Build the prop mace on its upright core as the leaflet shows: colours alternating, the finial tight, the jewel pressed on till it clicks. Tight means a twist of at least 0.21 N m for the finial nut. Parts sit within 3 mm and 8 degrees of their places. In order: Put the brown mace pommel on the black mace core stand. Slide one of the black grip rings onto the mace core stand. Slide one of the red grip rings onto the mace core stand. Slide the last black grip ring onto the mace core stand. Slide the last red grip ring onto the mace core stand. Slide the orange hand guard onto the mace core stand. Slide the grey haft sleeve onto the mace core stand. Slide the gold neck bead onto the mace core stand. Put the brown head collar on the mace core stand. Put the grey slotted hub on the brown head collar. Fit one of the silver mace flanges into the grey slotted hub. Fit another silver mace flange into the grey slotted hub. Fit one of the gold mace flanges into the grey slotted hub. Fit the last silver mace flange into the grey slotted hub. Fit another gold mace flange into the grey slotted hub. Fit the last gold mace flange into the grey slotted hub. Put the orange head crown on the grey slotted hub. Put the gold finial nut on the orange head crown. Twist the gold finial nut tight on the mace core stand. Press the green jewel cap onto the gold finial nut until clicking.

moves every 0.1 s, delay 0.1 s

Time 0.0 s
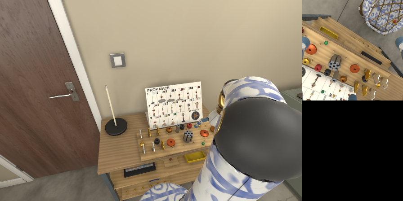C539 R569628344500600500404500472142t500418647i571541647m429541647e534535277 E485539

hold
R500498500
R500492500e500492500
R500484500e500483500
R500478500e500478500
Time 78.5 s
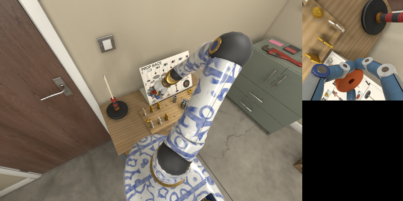C554 R497666382449585511445458572036t500497643i509507647m443530648e549552325 E471554

R449463513
R452460510
R453457507
R456454503
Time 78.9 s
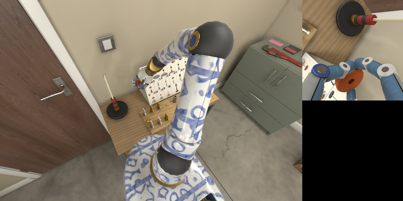C554 R475650387449585511445458572036t500497643i509507647m443530648e534545323 E471554

R458452500
R458452499500499501500
R457455498
R453463499
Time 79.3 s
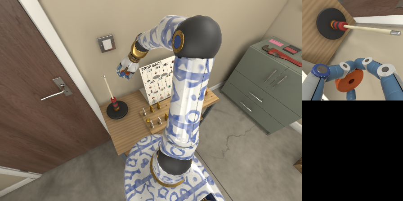C554 R457630387449585511445457572036t500497643i509507647m443529648e523540316 E471554

R452472499
R460483500
R472491501
R486496500
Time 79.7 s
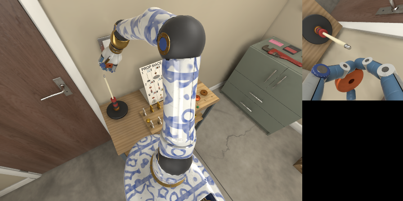C554 R439619387449585511445458572036t500497643i509507647m443529648e516539316 E471554

R496499500
hold
hold
R497502490503500498500
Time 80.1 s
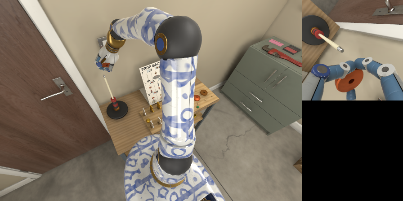C554 R436619387448585511445457572036t500497643i509507647m443529648e514540317 E471554

R493505479506500495500
R491506473508500494500
R491507473508500494500
R494509482506500496500
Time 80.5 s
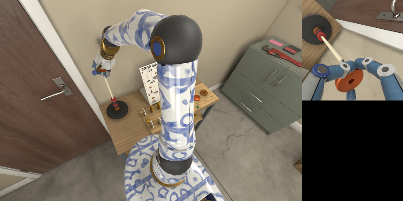C554 R434621378454587519442454568036t500497643i509507647m442529648e512537310 E471554

R497511491503500498500
R500512498
R500512500500501499500
R498510500499506499500
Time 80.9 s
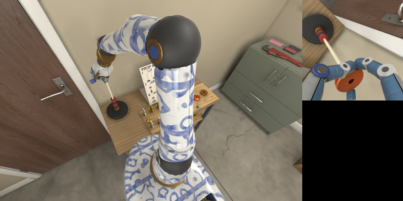C554 R433626375456587522441453566036t500497643i509507647m442529648e510536306 E471554

R497507501500512500500
R496505501500515500500
R496506501500514500500
R498515501500508500500
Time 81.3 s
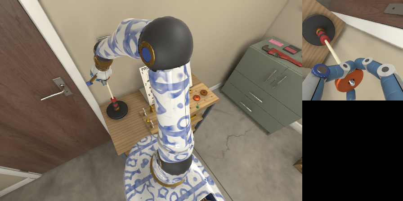C554 R431629375461587529453454575036t500497643i509507647m442529648e507536306 E471554

R500525500
R501537500501501500500
R500547500
R500551500
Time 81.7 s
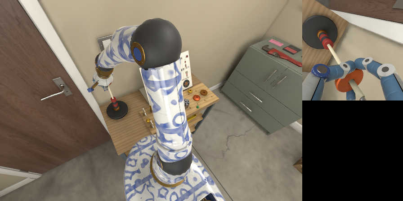C554 R431642375462587531457454577036t500497643i509507647m442529648e503538309 E471554

R500552500
R500551500
R501549500500500500500
R501541500
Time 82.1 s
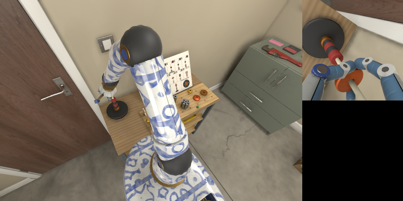C554 R431665375462587531457454577036t500497643i509507647m442529648e494546320 E471554

R501531500
R500520500
R500513500
hold
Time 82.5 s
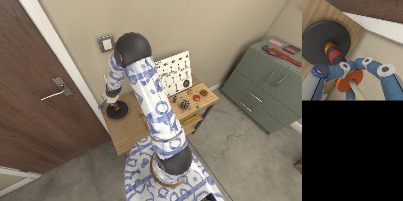C554 R431677375462587531457454577036t500497643i509507647m442529648e488553326 E471554

R500501500
hold
hold
Rt500489502m495503500
Rt500489500m496502501
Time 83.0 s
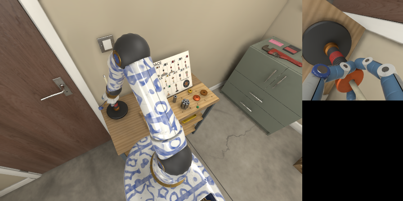C554 R431677375462587531457453577036t500498643i509507647m442530648e487554327 E471554

Rt500491499
Rt500491501m496503500
Rt500496503m493506499
Rm494506498
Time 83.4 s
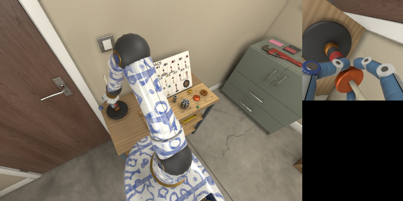C554 R431678375462587531457454577048t500485643i509505647m437533649e487554327 E471554

Rt500501502
Rm499502499
hold
hold
R503497494
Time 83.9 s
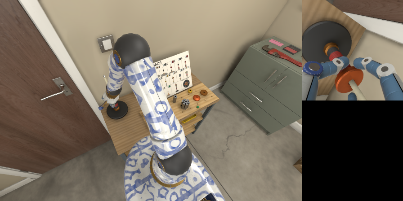C554 R431678375462587531457454577053t500485646i509505647m432538647e488554327 E471554

R507493488
R518487481m500501499
R531484478499500499500
R545489488496498495500
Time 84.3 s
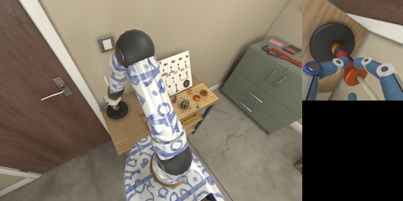C554 R437674369462587531457453577053t500485646i509505647m432539647e490550323 E471554

R555497502493496490500
R559504515491496486500
R559507522490496485500
R558509525490495484500
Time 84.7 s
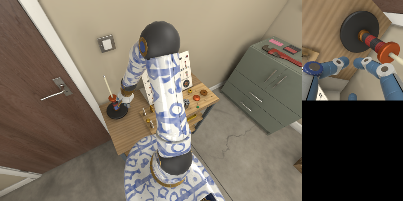C554 R460673371475594521447468579053t500485646i509505647m432539646e505546324 E471554

R559510525490495484500
R558510524491495484500
R558510525492495483500
R558510525492496483500
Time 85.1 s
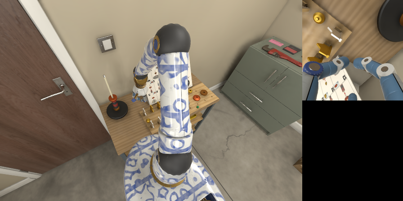C554 R485677381495600507436491577053t500485646i509505647m432539646e513550332 E471554

R558511525493496483500
R559511524493495483500
R558511524493495482500e502525522
R558511524494495482500
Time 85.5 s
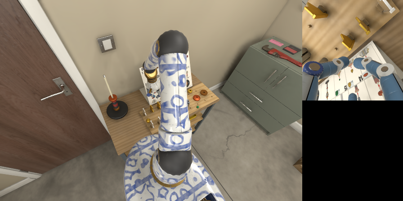C554 R510682392519598497432515572053t500485646i509505647m432539646e515558341 E471554

R557511524495495482500
R555510523495495483500
R551509521496496484500
R540507516497497487500
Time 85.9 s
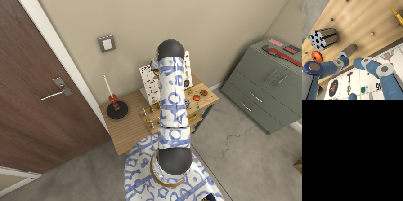C554 R534686402542590491433537565053t500485646i509505647m432539646e516570349 E471554

R526505511498497491500
R514503506500498495500
hold
hold
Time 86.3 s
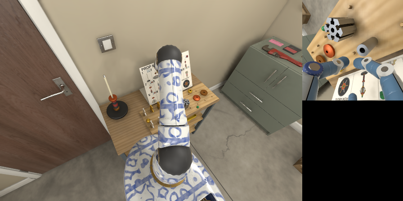C554 R544688406551585491436546562053t500485646i509505647m432539646e516578353 E471554

R500499500500500499500
hold
R500500500
R499500498
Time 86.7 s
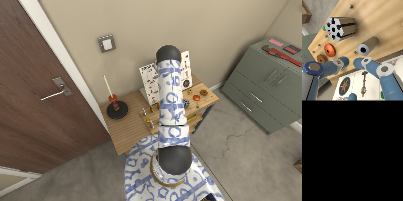C554 R544688406552585491436546562053t500485646i509505647m432539646e515578354 E471554

R497501489
R495504480
R495511480
R497520486
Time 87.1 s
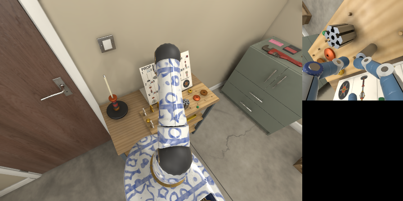C554 R543689400552585491436546562053t500485646i509505647m432539646e514575352 E471554

R499526493
R499527497
R500521502
R501513505
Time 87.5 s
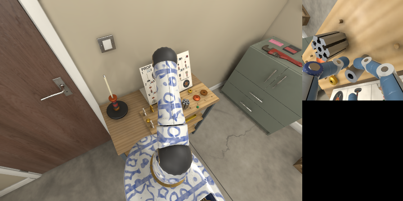C554 R542700398552585490436546562053t500485646i509505647m432539646e512580355 E471554

R501506503
hold
hold
hold
Rt500505501m508495502
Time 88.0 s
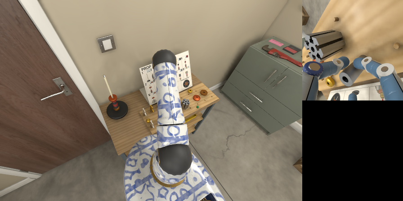C554 R542702399552585491436546562053t500485646i509505647m432539646e512584356 E471554

Rm517490504
Rt500504500m517490504
Rm517490502
Rm517490501
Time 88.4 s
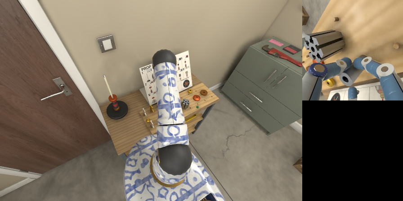C554 R542702399552585491436546562038t500490647i509505647m447530650e512584356 E471554

Rm517490500
Rm517490498
Rm517491497
Rm515491497
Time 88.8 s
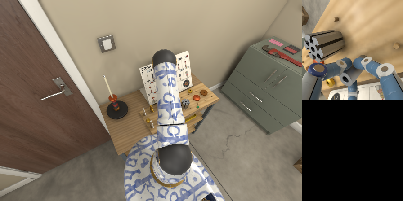C554 R542702399552585491436546562022t500490647i509505647m468519649e512584356 E471554

Rm513492497
Rt500502500m514491496
R500500500t500503499m515491495
R500498500t500505499i498501500
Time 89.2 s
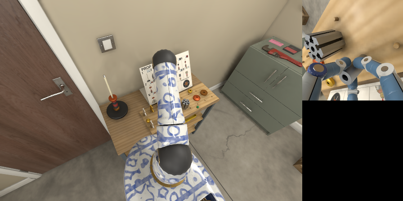C554 R542702399552585491436546562019t500488648i509504647m474515649e512584356 E471554

R500489500t500507497
R500478499t500509496i496502499
R499463499t500509495i495502499
R496452499500499500500e505466483
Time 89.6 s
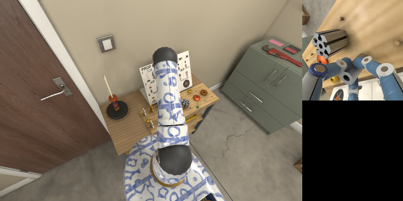C554 R542696399552585491436546562018t500490647i509505647m475516649e512580354 E471554

R483449495500495500500
R470451489500491500500
R459458485499487500500t500498501i499497499
R453462484499485500500t500497502i499496498
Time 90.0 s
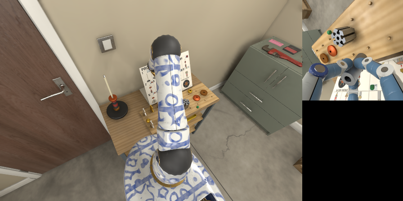C554 R533675396552585497430545556018t500491646i509506648m474517649e511564345 E471554

R450465484499485499500i499495497
R450465483499485499500t500501499i497498496
R450465482499485500500t500506497i495502497
R450465482499485500500t500511494i493506498
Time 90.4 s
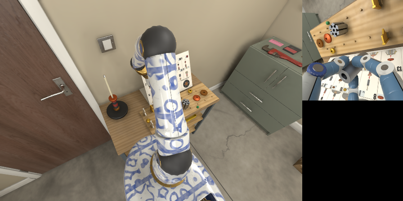C554 R513660389552585509420546538019t500485649i511501645m477515648e504551331 E471554

R450466483499485500500
R450466484500484500500
R451466483500484500500t500502500i499500502
R451466483499485500500t500503501i498498502
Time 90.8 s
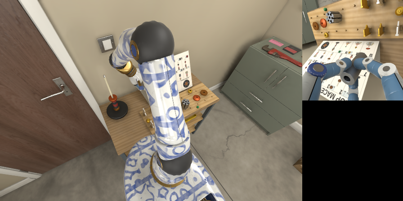C554 R491645381549585521413546518018t500489646i509506646m475516649e501543319 E471554

R449467485499485500500t500504500i496496501
R447469487500485500500t500507498
R447471488500484500500t500510495i494499498
R446472490500484500500t500512492i494501496
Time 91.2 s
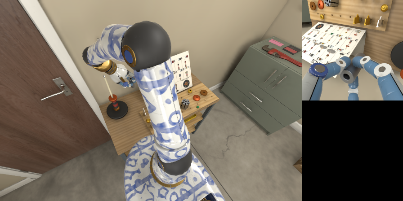C554 R469631375543585531411546498018t500487649i509503648m476516649e498540310 E471554

R446475492500485500500
R443477494500485500500
R442478495500484500500e482510508
R447478499500484500500
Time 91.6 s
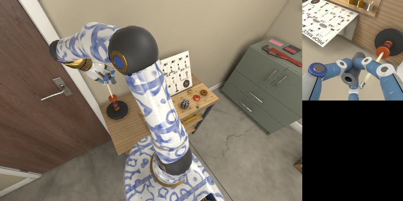C554 R445620372535585540414546477017t500491646i508506647m475517649e492541309 E471554

R462477513500481500500
R481478525500480501500
R499484527500484501500
R509491522501490500500
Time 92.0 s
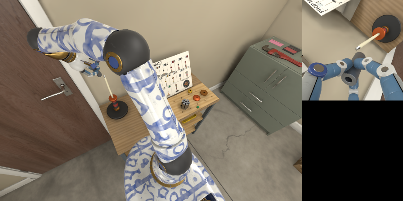C554 R431611378523585547423546455017t500491645i508506647m475517649e488544312 E471554

R508496512
R504499504
hold
hold
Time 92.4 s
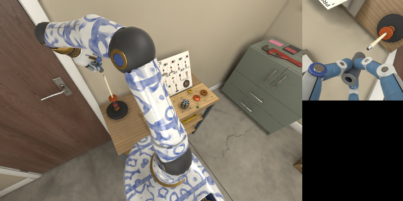C554 R433610382521585549426546451017t500491645i508506647m475517649e491543313 E471554

R505500499496500504500
R509501498491500508500
R512502497488500510500
R510503498488500510500
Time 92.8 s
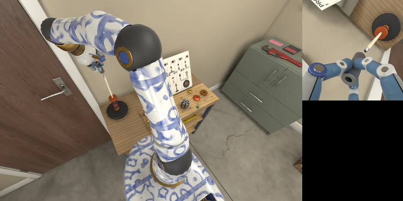C554 R435610381514590542423537448017t500491645i508506647m475517649e494542313 E471554

R506506498492500506500
R504510499497500502500
R502512499
R500511500500499500500
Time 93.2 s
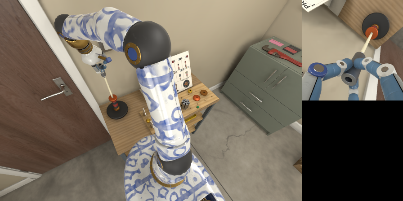C554 R438614381508594533421526445017t500491645i508506647m475517649e498541313 E471554

R500509501500494500500
R501507501500488500500
R502506501500486500500
R502507501500486501500
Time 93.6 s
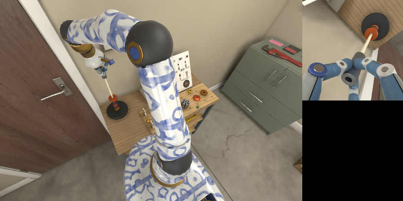C554 R438618381504594534428526436017t500491645i508506647m475517649e499541313 E471554

R501513501500491501500
R501522500500497500500
R500535500
R499544500
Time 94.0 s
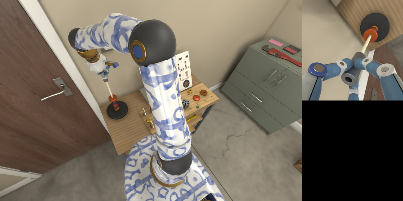C554 R438625381500594534435526428017t500491645i508506647m475517649e501541314 E471554

R500549500
R500548500
R500548499
R500547500
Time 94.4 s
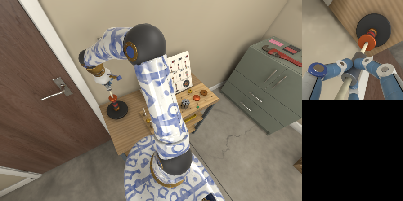C554 R438647381500594534435526429017t500491645i508506647m475517649e497545320 E471554

R500537500
R502533500t500500501i500499500
R500525504t500501502i503500502
R501515502i504501502
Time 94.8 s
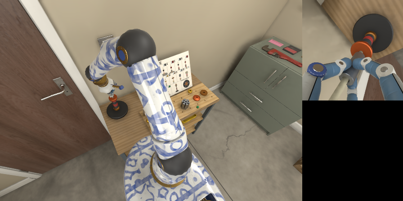C554 R438661380500593536435527429018t500488647i508504646m474515649e491550324 E471554

Rt500506500i502503502
R502504503t500510497i500503500
Rt500513493i498501499
hold
